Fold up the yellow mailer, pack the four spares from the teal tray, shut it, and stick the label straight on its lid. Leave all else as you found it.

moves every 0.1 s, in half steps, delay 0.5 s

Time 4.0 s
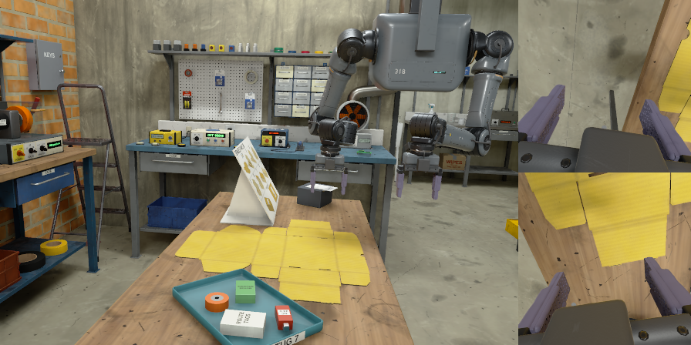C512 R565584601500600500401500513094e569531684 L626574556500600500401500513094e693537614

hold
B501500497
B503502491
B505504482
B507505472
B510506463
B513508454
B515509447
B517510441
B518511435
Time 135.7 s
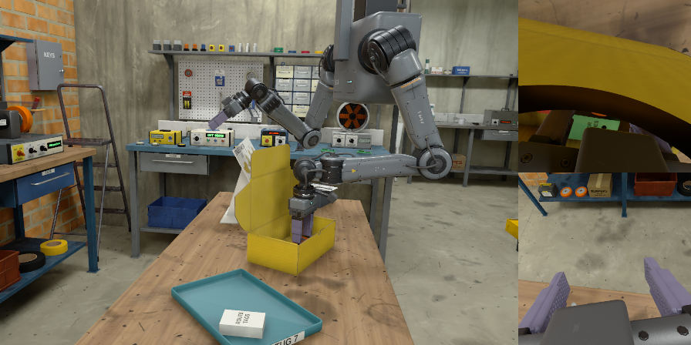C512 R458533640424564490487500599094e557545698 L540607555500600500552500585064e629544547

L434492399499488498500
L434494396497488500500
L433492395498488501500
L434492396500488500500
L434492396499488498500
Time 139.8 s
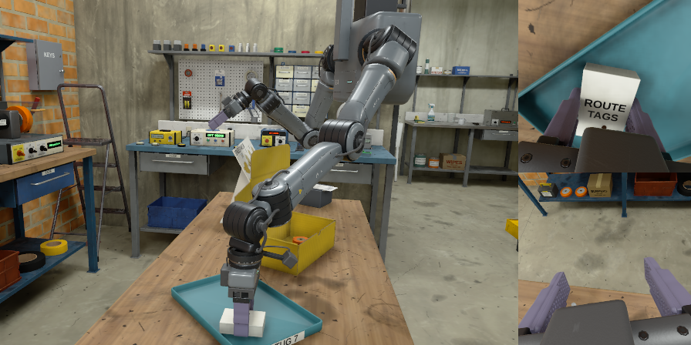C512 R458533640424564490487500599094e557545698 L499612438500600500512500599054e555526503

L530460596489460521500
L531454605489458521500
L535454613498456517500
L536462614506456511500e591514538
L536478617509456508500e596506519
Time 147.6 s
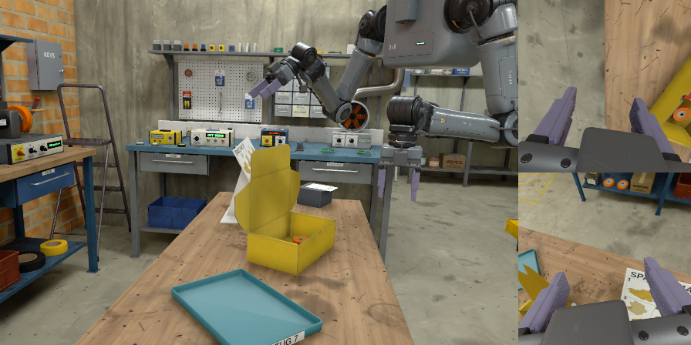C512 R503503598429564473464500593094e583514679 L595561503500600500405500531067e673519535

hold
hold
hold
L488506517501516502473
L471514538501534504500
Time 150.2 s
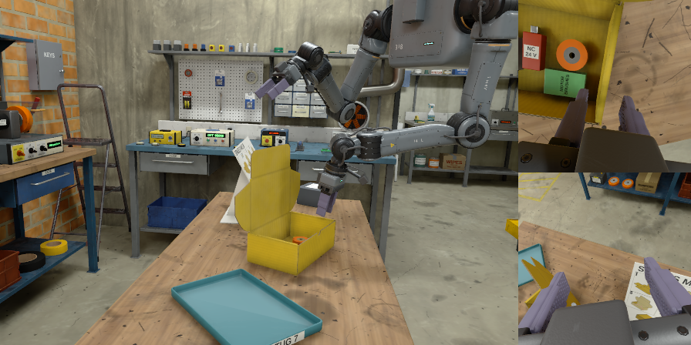C512 R507502596429564471462500593094e587514677 L557590562482598511553500585040e656521553

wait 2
L500522500
L500544500
L500552500
L497548500
L499528498
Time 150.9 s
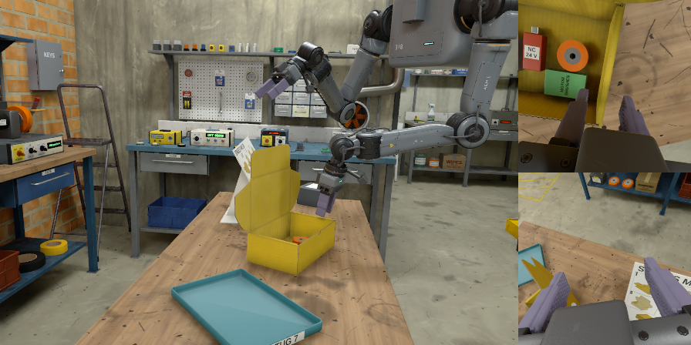C512 R507502596429564471462500593094e587515677 L556590562482598511553500585040e655521553

L500508500
hold
L500500500500498500468
hold
hold
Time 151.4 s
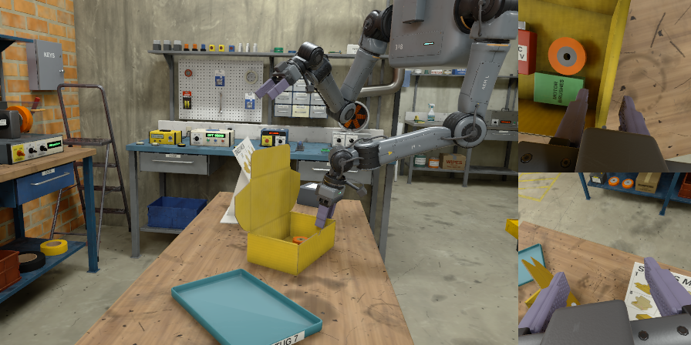C512 R507502596429564471462500593094e587514677 L556600562482598511553500585040e652521552

hold
hold
hold
hold
L500500500500500500495e498500484
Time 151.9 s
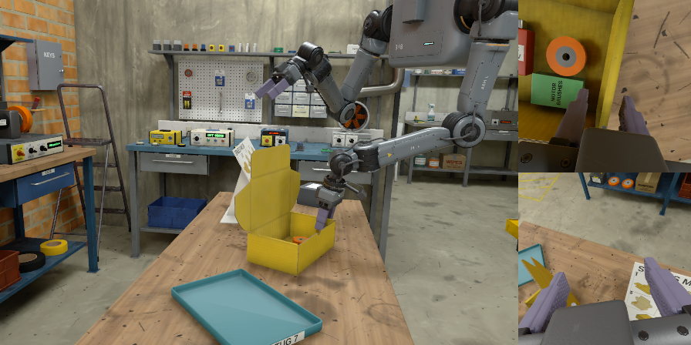C512 R507502596429564471462500593094e587514677 L556602562482598511552500585040e652521552

Le494502464
Le490502452
L499500498e486500450
Le482496451
Le478494449
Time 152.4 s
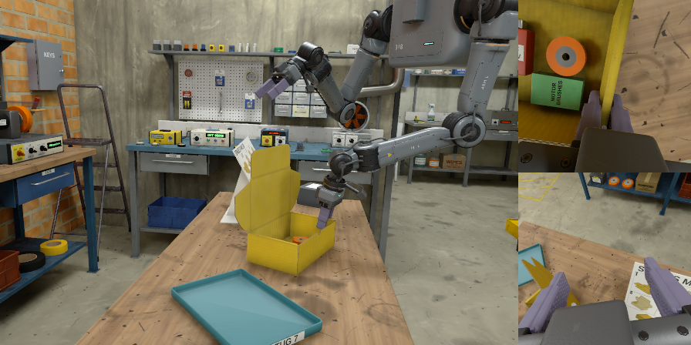C512 R507502596429564471462500593094e587515677 L556602562482598511552500585014e652521552

Le475492448
Le472490448
Le467486447
L501500502e472486461
L502500506499498498500e486494485
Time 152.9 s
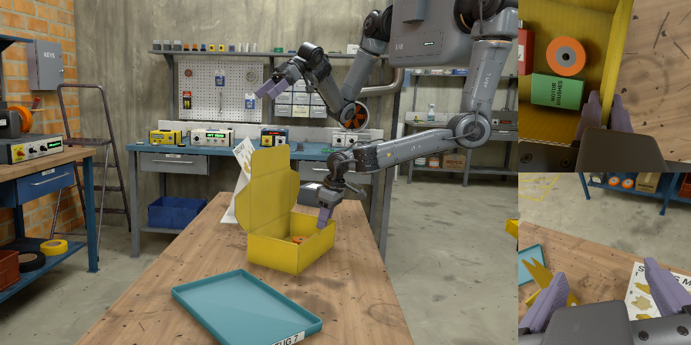C512 R507502596429564471462500593094e587514677 L556602562482598511552501585014e650521540

L502500516500492497500
L504500528502488499500
L504500538500484500500
L504500548500480500500
L502500554500476500500
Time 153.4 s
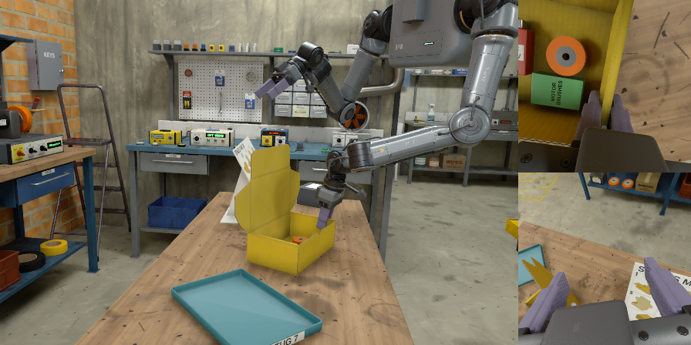C512 R507502596429564471462500593094e587514677 L556602562482598511552501585014e643518527

L502500557501472502500
L503500559501470502500
L503500559500470500500
L498500560500470500500
L497500558498470501500
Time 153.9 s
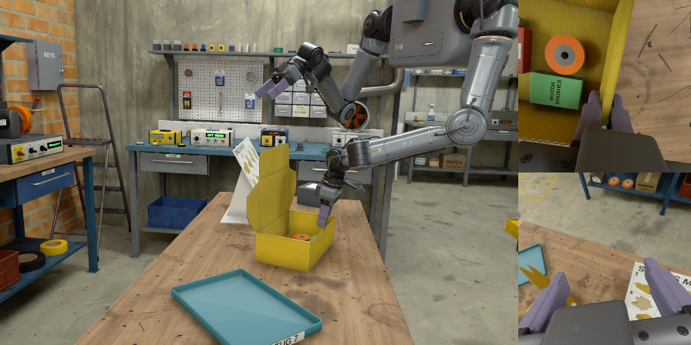C512 R507502596429564471462500593094e587515677 L557602571482598508539500592014e643519531

L499500554498470501500
L499500551501472502500
L497500545501474502500
L496500541500474500500
L497500535500476500500
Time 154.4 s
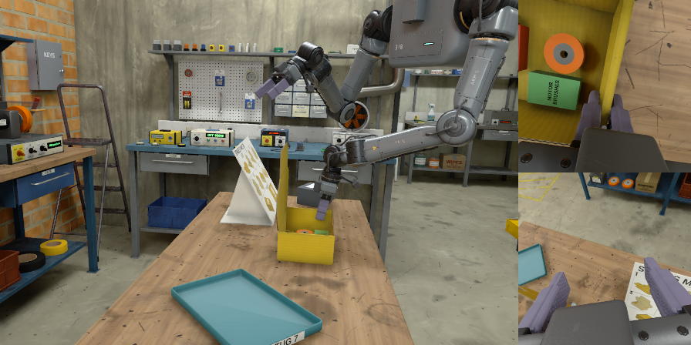C512 R507502596429564471462500593094e586515677 L557602586480598502511500599014e642519540

L499500528500482500500
L499500518500486500500
L500500513500490500500
L499500508500494500500e491496502
hold
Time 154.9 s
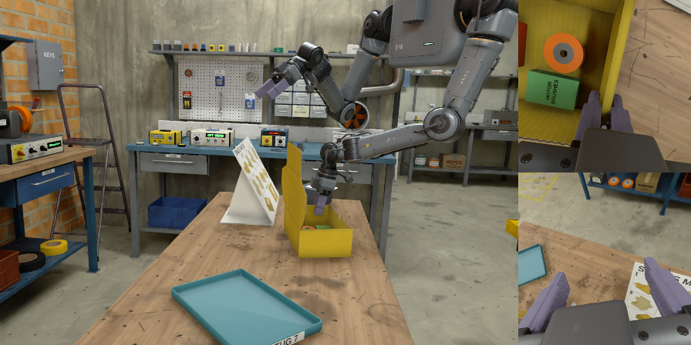C512 R507502596429564471462500593094e586515677 L556602599480598497485500599014e637518550

hold
hold
L500500500500500500526
hold
hold
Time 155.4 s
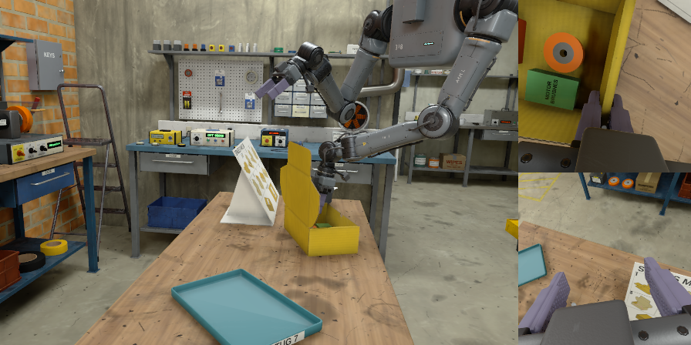C512 R507502596429564471462500593094e587515677 L556602603480598495476500597014e635517554

hold
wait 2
R502502509498498504460 L500490500
R504506528497496512460 L500472500
R511514553494492525460e543474614 L500448497498504501504
R515524575490486539460 L499424488495508504500
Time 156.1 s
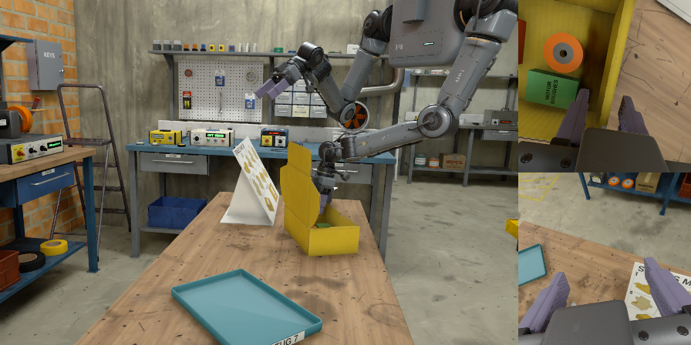C512 R507502596429564471462500593094e587515677 L556602603480598495476500597040e634517554

R517536573491478540471e559416670 L498418461491516507500
R514552545502464529500e524404638 L497434421480530513500
R512562516514446512500 L494450388471542518500
R514562502526432497500 L492456379468544520500
R517558505536426487500 L494456385471544518500
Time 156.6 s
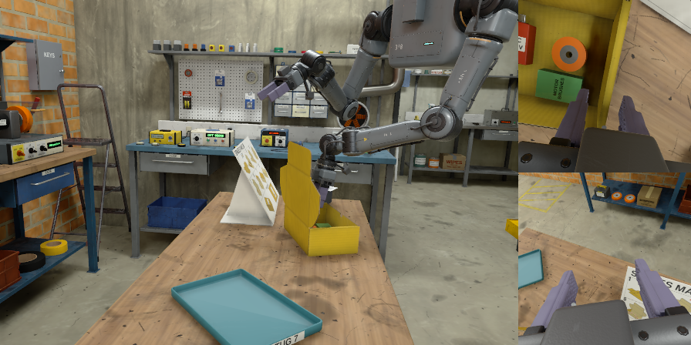C512 R508504604423553465458498591066e592512689 L556593602479598495478501598040e636517551

R517558512542424482500 L497456386473544508500
R518558516543424484500 L500458383476544501500
R519556518542424485500 L502460389478542494500
R518554516540426484500 L502460392480542490500
R516552518535432483500 L500460399484542490500
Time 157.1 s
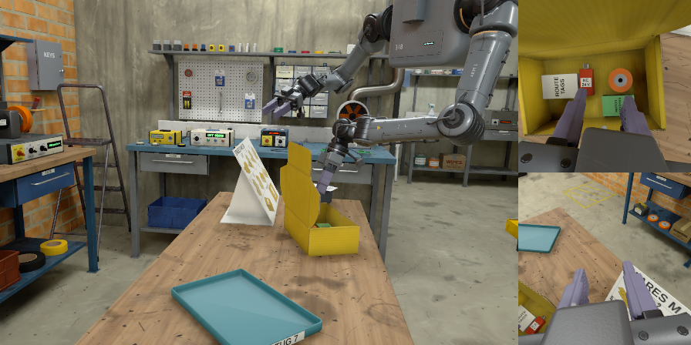C512 R513519612439548437422482561044e593486724 L555577578461591483509521597044e637515524

R515550516527440486500 L500464403490540490500e564518521
R511540511513464490500e457504455 L500476432500532490500e539524543
R504530505499488493500e487502487 L498488461507522492500e511526553
R501528507492502493500 L497494480509516493500e492522552
R504528505491504492500 L497494480509514493500e478518550
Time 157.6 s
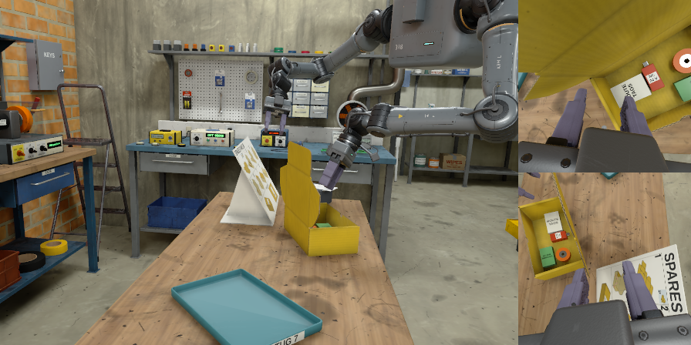C512 R518535617495578438401486490044e570476719 L555565548456588483547539579044e648510503

R502526503491504495500 L497492480509514493500
R501526504491504495500 L497494480509516493500
R503526508489504493500 L490488485511518494500e453484473
R504526505489504493500 L489488483511518494500e454442379
R506544498485506491500 L490492462520528487500e450420359
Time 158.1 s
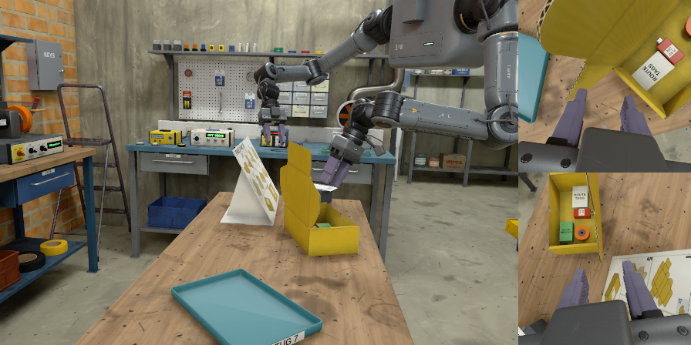C512 R520545620515580442405496470044e562478710 L554560534459591496568533565044e657516513

R509568493479508486500 L484492444536544482500e432408383
R511572489482508486500 L472486448545550483500e415400407
R508550478 L470492458540546486500e410402436
R507528474 L475506471533536490500e411416468
R503514485 L485522494519520495500e441450490
